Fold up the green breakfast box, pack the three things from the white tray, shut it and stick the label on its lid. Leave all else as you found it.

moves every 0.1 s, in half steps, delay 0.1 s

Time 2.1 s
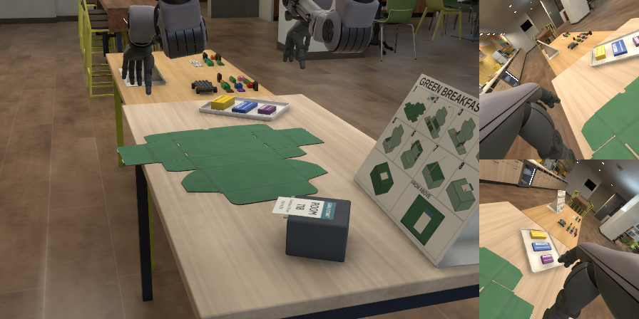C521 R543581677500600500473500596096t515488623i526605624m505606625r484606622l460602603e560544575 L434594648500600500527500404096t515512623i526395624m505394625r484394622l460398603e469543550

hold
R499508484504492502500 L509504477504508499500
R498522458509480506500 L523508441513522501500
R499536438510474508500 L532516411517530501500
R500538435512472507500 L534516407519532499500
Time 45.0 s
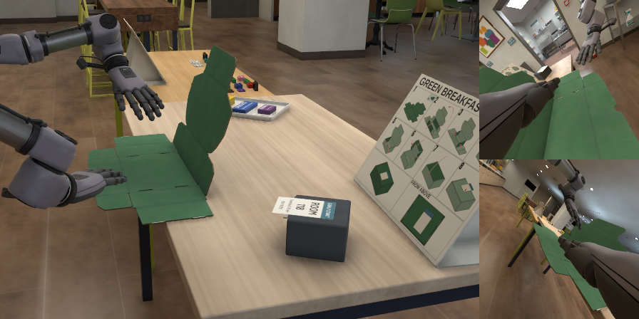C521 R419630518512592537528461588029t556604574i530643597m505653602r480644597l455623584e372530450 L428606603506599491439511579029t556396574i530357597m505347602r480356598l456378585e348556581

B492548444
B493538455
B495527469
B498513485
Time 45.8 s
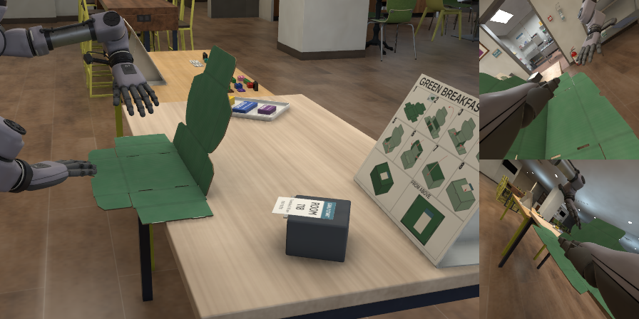C521 R402630530519592534543461581029t556604574i530643597m505653602r480644597l455623584e340530475 L426606612504599490454511588029t556396574i530357597m505347602r480356598l456378585e343556608

hold
hold
Lt501501501i500501501
Lt513511507i499507507m500504504r500503503l500500501
Lt523537523i498516515m500516513r503527518l502510509
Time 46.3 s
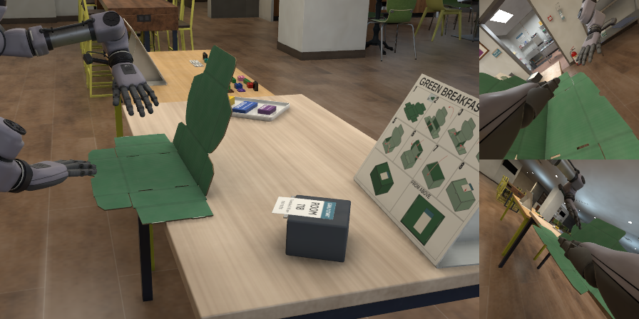C521 R402630530519592535543461581029t556604574i530643597m505653602r480644597l455623584e340530475 L426606613504599490454511588029t556396574i530357597m505347602r480356598l456378585e343556608

Lt510566540i497524520m500527519r507578515l511551519
Lt472586543i497525517m500537517r508596476l516579493
Lt440580526i498517510m500528510r505568449l513567464
Lt453548509i499513506m500517504l506531462
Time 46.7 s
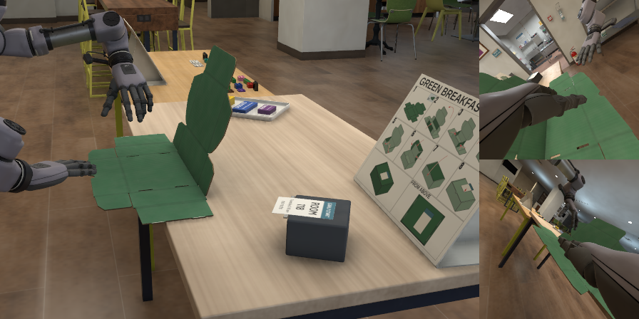C521 R402630530519592535543461581029t556604574i530643597m505653602r480644597l455623584e340530475 L426606613504599490454511588066t568460615i527381618m505376622r487436611l467432602e343556608

Lt472523498m500507501
Lt489509498r500500495l500501494
R497506502 L511506505503504501500l500500495
R486524514503504498500 L545524521508516502500t497503499
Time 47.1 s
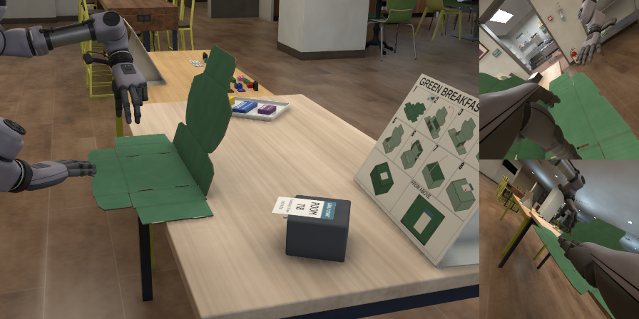C521 R402630530519592535543461581029t556604574i530643597m505653602r480644597l455623584e340530475 L426606613504599490454511588096t518509624i526395625m505393625r489460567l473463563e343556608

R477542527507510496500 L575542537512526504500
R475550531507510496500 L583550541512528504500
R473550528508510497500 L567562532512522504500
R472548526508508497500 L533582514508512502500
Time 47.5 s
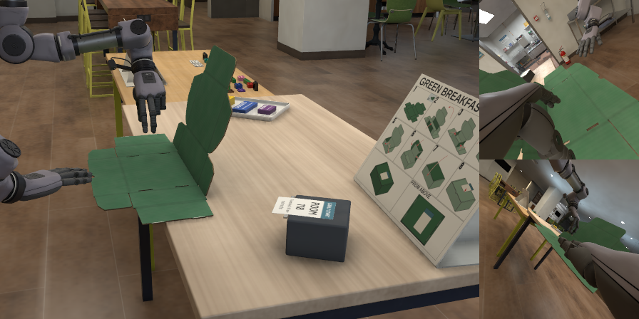C521 R398638535523590537546457578029t556604574i530643597m505653602r480644597l455623584e341535481 L439614619501600497469504595096t515512623i526395625m505393625r489460566l473463560e362559613

R477550527506506498500 L508588502
R492552527506504498500 L496560501
R506554527505502497500 L498534501
R511554527505500497500 L500524500
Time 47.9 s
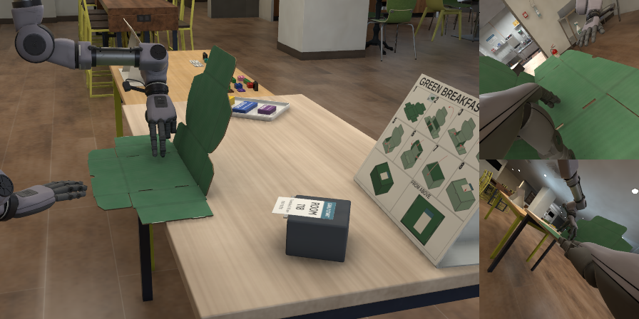C521 R394649541527588540549452572029t556604574i530643597m505653602r480644597l455623584e348543489 L443630621500600500474500597096t515512623i526395625m505393625r489460566l473463560e370559616

R507548522506498498500 L500522500
R505528511 L504520499
L510518501504500502500
R497502495498500501500 L513518501
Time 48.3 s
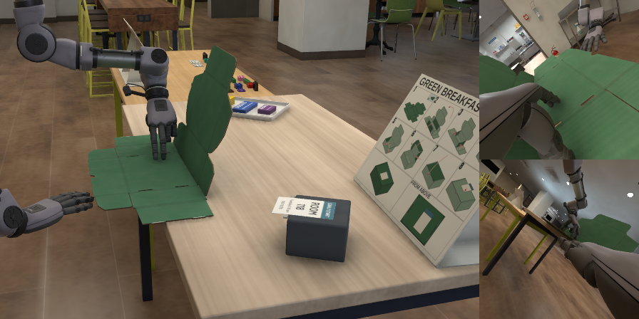C521 R396658546529585543548448571029t556604574i530643597m505653602r480644597l455623584e361551495 L444632622501600498475502597096t516513623i526395625m505392623r489460566l473463560e371559617

L515518504m500502503
L515518504506500501500t496498500
L514518503t496497501i500499500
Lt495498500m500504503
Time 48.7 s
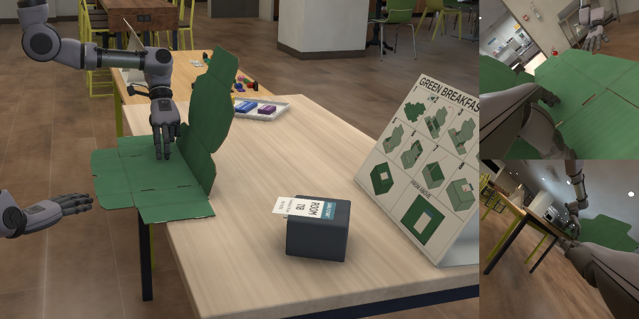C521 R395659546529586543548448571029t556604574i530643597m505653602r480644597l455623584e361551495 L447632622501600498476502597096t518513623i526395625m505392624r489460566l473463560e374559618

Lt495498501m500504504
Lt494498501m500505504
hold
Lm500506503
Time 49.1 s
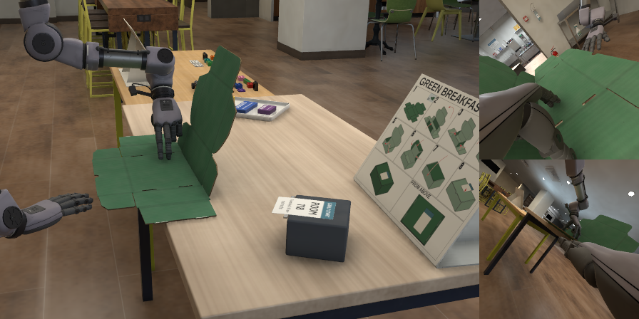C521 R395659546529586543548448571029t556604574i530643597m505653602r480644597l455623584e361551495 L447632622502600497477503597096t516513623i526394624m505391625r489460566l473463560e375559618

Lt496497501
R505498497 Lt497497501
R507496496 Lm500506503
Lt497496501m500507503
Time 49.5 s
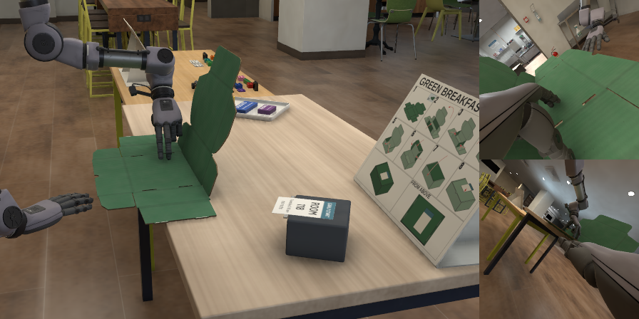C521 R395659546529586543548448571029t556604574i530643597m505653602r480644597l455623584e361551495 L447632622502600497477504597096t514513623i526394624m505392625r489460566l473463560e375559619

Lt498496501
Lt498495501m500508503
R502500496
Lm500508502
Lm500509502
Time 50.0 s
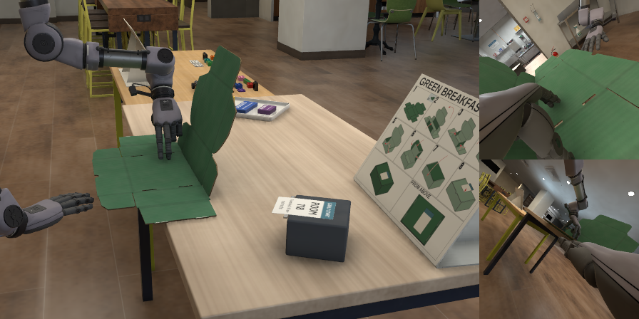C521 R396658546529586543548448571029t556604574i530643597m505653602r480644597l455623584e361551495 L447632622502600497477504597096t514514622i526394624m505392625r489460566l473463560e375559619

Lt499494502
Lm500509503
Lt499493502
Lt499493502m500510503
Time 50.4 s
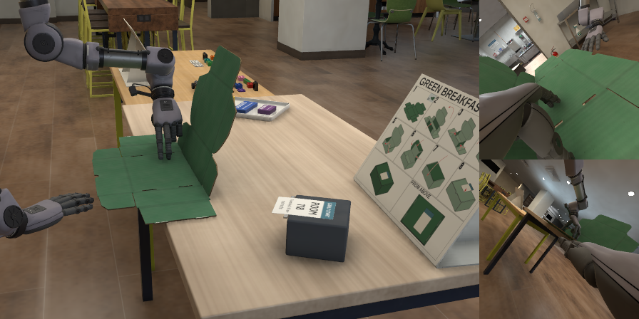C521 R396658545529586543548448571029t556604574i530643597m505653602r480644597l455623584e361551495 L447632622502600497477503597096t514514622i526394624m505392625r489460566l473463560e375559618

R504500499 Lt499493502
R519500511
R538500525502500499500 Lm500511503
R543492529 Lt500492502
R533482521502500499500
